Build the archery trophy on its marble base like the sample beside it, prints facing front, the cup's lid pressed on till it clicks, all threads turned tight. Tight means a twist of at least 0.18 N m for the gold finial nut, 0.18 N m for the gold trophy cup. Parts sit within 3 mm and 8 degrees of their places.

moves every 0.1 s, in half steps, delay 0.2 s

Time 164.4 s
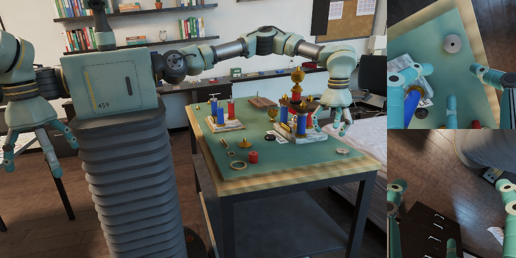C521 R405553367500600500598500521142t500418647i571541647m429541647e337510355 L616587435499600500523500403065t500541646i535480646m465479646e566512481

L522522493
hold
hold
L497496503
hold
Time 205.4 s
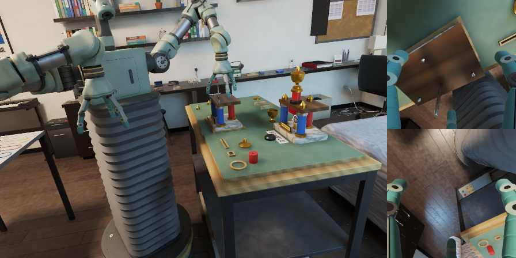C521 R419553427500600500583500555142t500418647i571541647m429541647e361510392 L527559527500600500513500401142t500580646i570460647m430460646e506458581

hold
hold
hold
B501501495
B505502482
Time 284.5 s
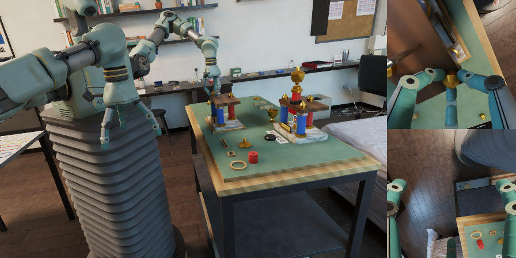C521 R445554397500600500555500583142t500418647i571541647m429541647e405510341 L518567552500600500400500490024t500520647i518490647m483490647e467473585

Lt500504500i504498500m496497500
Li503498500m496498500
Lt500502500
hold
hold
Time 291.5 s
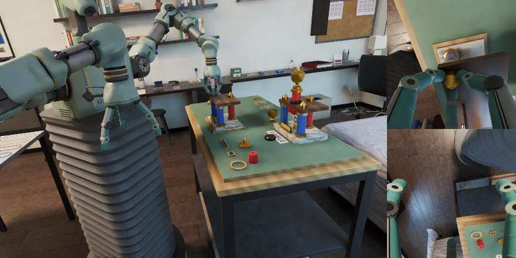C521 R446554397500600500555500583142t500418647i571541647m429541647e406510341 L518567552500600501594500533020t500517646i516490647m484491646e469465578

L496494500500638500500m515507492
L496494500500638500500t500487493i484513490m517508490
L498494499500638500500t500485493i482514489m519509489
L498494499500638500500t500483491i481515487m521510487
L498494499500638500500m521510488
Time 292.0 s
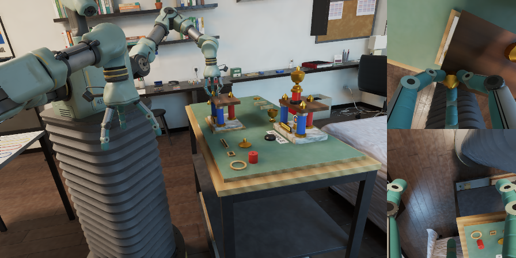C521 R446554397500600500555500583142t500418647i571541647m429541647e405510341 L518567552500600500573500431020t500517646i516490646m484491646e468469582

L496494500500638500500
L496494500500638500500
L497494501500638500500
L498494499500638500500t500485493i483513489m518508490
L498494499500638500500t500488495i486511492m514506493
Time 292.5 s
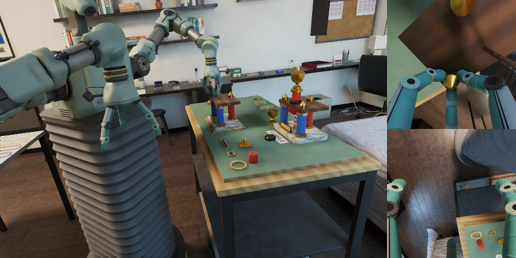C521 R446554397500600500555500583142t500418647i571541647m429541647e406510341 L518568552500600500482500402020t500517646i516491646m485491646e467471584

L496494499501638498500t500487493i484512490m516507491
L496494499500638500500t500485493i482513489m519508490
L496494500500638500500t500483491i480515487m521510488
L497494501502618501500t500488494i486512491m515507492
L496494499500578500500i486511492m514506493
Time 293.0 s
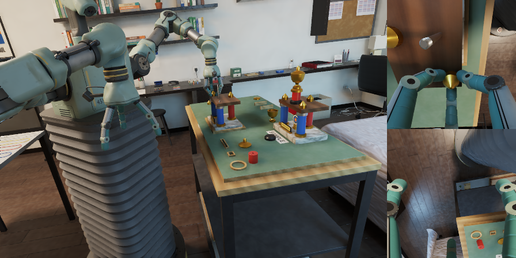C521 R446553397500600500555500583142t500418647i571541647m429541647e406510341 L518568552500600500408500461020t500517646i516491646m485491646e467473585

L496494499
hold
Lt500487494i485512491m515507492
Lt500488495i486511492m514507493
hold
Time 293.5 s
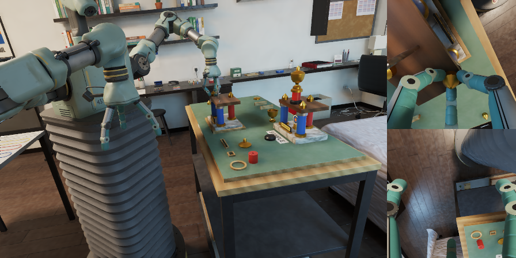C521 R446554397500600500555500583142t500418647i571541647m429541647e405510341 L518567552500600500400500494021t500518647i517491647m484491646e467473586

hold
Lt500493497i492506496m508504496
Lt500499500i499501500m501500500
Lt500501500i501499500m499499500
Lt500503500i502499500m498499500
Lt500504499i503499499m497498499
Lt500505499i504498499m496498499
Lt500504500i503498500m496498500
hold
L497494501
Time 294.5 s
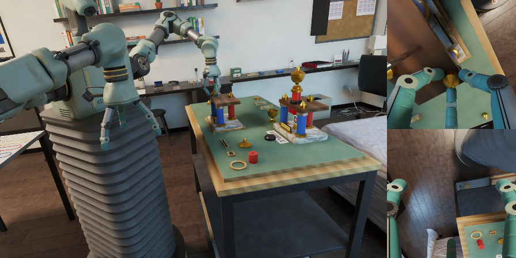C521 R445554397500600500555500583142t500418647i571541647m429541647e405510341 L518567552500600500400500494030t500523646i520488646m480489646e467473586

L496488500
L496484499501480498500
L496488499501438498500
L496492499500398500500
L498496499500372500500
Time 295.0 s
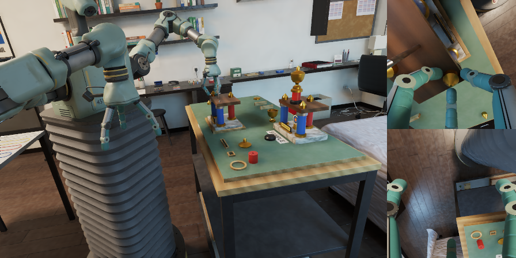C521 R445554397500600500555500583142t500418647i571541647m429541647e406510341 L518566552500600500401500489034t500525647i521487647m478488646e466472585

L498496499500364500500
L498498499501362498500
L498496499501362498500
L498496499501362498500
L498496499498362499500
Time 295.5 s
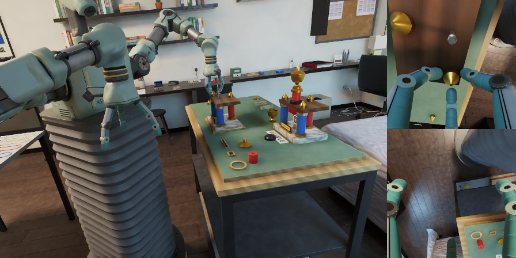C521 R446554397500600500555500583142t500418647i571541647m429541647e406510341 L518566552500600501448500415034t500525647i521487647m478488646e466471584

L498498499498362499500
L496498499498362499500
L498498499501362498500
L496496499501362498500e509484482
L498496499500362500500
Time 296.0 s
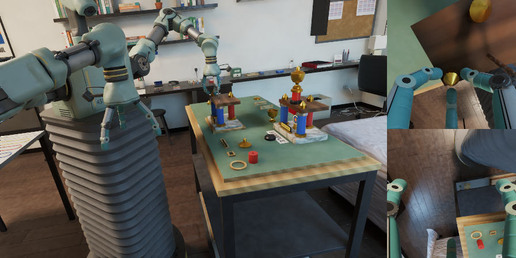C521 R445554397500600500555500583142t500418647i571541647m429541647e406510341 L518566552500600500543500410034t500525647i521487647m478488646e467469583

L497496501500362500500
L497496501500362500500
L497498501501362498500
L496496500501362498500
L496496500501362498500
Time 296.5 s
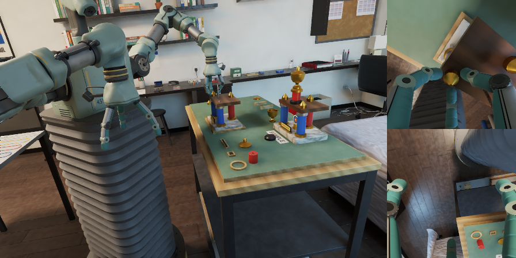C521 R445554397500600500555500583142t500418647i571541647m429541647e406510341 L518566552500600500597500477034t500525647i521487647m478488646e468466580

L496496500498362499500
L496498500498362499500
L497498501498360499500e512476466
L496498500500362500500
L496496499500362500500
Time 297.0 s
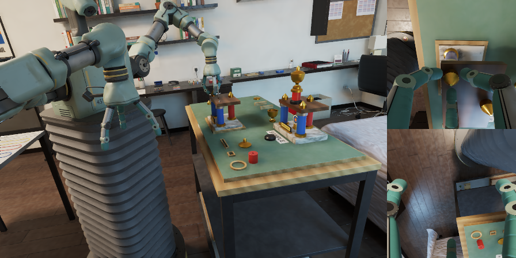C521 R445554397500600500555500583142t500418647i571541647m429541647e406510341 L518566552500600500565500576034t500525647i521487647m478488646e469461575

L496496499500362500500
L496496499501362498500e511486476
L496496500501362498500
L496496500501362498500
L496500500500382500500
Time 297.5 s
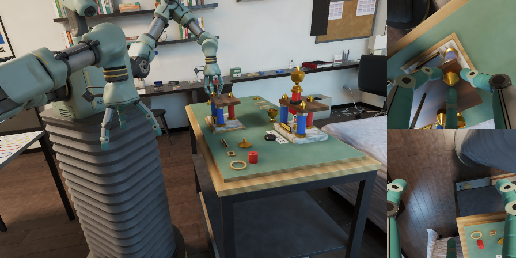C521 R445554397500600500555500583142t500418647i571541647m429541647e406510342 L518566552500600501471499596034t500525647i521487647m478488646e471456568

L498508499500424500500
L499512497
L498508499498490499500
hold
hold
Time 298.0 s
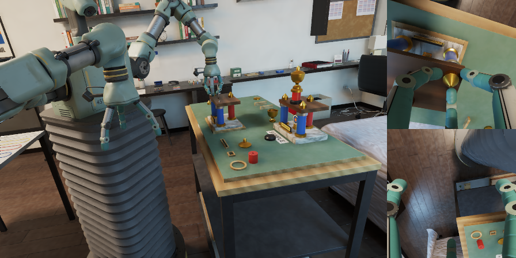C521 R446554397500600500555500583142t500418647i571541647m429541647e406510342 L518567552500600501420499560034t500525647i521487647m478488646e474454563

hold
hold
Lt500497500i497502500m503501500
Lt500495500i496503500m504502500
L496496500t500495500i495503500
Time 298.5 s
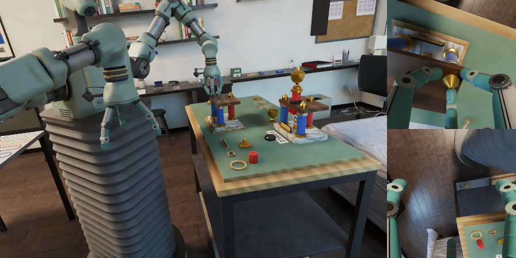C521 R445553397500600500555500583142t500418647i571541647m429541647e406510342 L518567552500600500420500560034t500525647i521487647m478488646e473455563

Lt500495500i495503500m504503500
Lt500495500i495503500m504503500
Lt500495500i500500499m504503500
Lt500497498i494503497m504502498
Lt500491495i486508492m512507493
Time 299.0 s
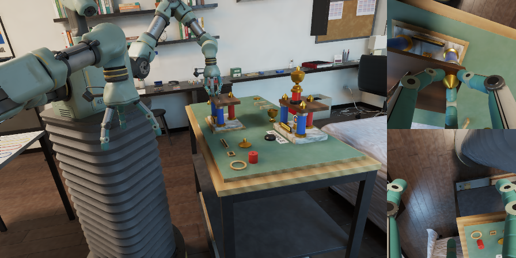C521 R445554397500600500555500583142t500418647i571541647m429541647e406510342 L518567552500600500420500560023t500518647i517490647m483490647e473454563

Lt500488493i482511490m516509490
Li483510491m515509492
L496496499501506498500t500489495
L496496499501540498500
L496496499502582501500e493520531
L497496501502618501500
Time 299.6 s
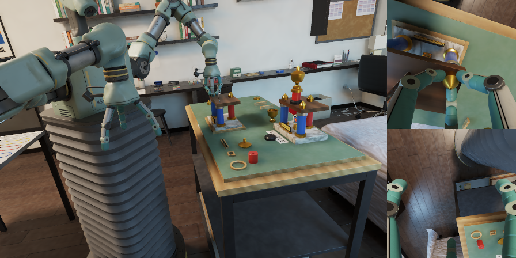C521 R446554397500600500555500583142t500418647i571541647m429541647e406510342 L518568552500600500423500564020t500517646i516490646m483491646e473455564

L497496501500632500500i486511492m516507492
L497496501500636500500
L498496499500638500500t500488494i484512490m518508490
L498496499502638501500t500489495i486511492m516507492
L498496499502638501500
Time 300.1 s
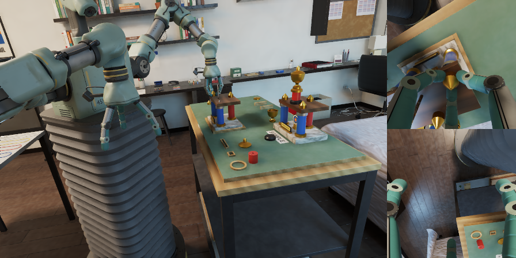C521 R445553397500600500555500583142t500418647i571541647m429541647e406510342 L518568552500600500502500600020t500517646i515490646m483491646e470460573

L498496499500638500500
L496496499500638500500
L496496499500638500500
L496496499502638501500
L496496499502638501500
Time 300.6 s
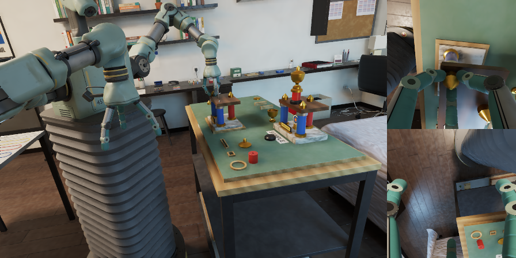C521 R446554397500600500555500583142t500418647i571541647m429541647e406510341 L518568552500600500585500552020t500517646i515491646m483491646e468465578

L496496499500638500500
L496496499500638500500
L496496499500638500500
L496496499500638500500
L496496499500638500500
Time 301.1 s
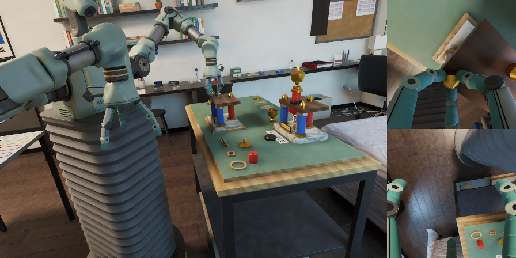C521 R445554397500600500555500583142t500418647i571541647m429541647e405510341 L518568552500600500590500457020t500517646i516491646m484491646e468469582

L494496498500638500500
L494496500502638501500
L494496500502638501500
L496496500500638500500t500488494i485511491m517507491
L496496500500638500500t500486493i483513490m519507490
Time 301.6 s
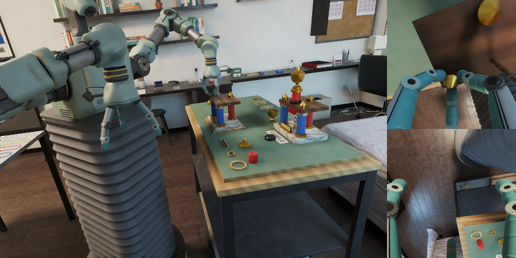C521 R446554397500600500555500583142t500418647i571541647m429541647e405510341 L518568552500600501513501401020t500517646i515490647m484492646e467471583

L496494500500638500500t500487494i485513491m518506491
L496494500502638501500t500486493i484515489m520506489
L496496499500478500500i484516489m521505489
Li484517489
Lt500486493i485518489m522502489
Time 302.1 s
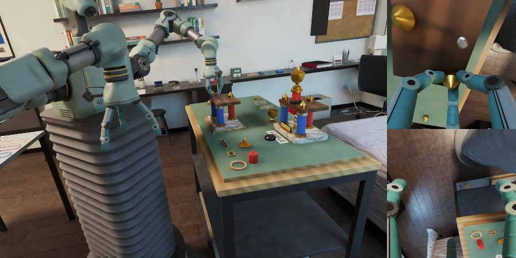C521 R446554397500600500555500583142t500418647i571541647m429541647e405510341 L518568552500600500431500427020t500517646i514488646m483494646e467472585

L498496499
Li481514488m518508490
L501496498500502500500t500482490i474516483m521512487
L501496498500512500500t500477487i468518478m525515482
L501496498500522500500t500477486i468518477m526516481
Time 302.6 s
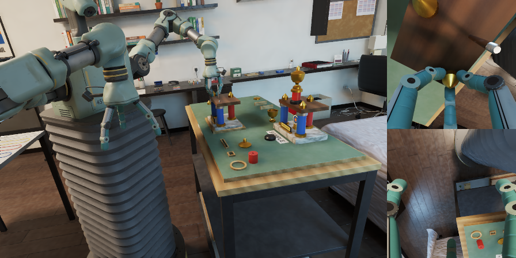C521 R445553397500600500555500583142t500418647i571541647m429541647e406510341 L517568552500600500465500406020t500517646i518492647m487489645e467472584

L501496498501530498500t500477486i468518476
L499496497501532498500i469518477
L498496499500534500500
L498496499500534500500
L498496499500534500500i470521477m528513480
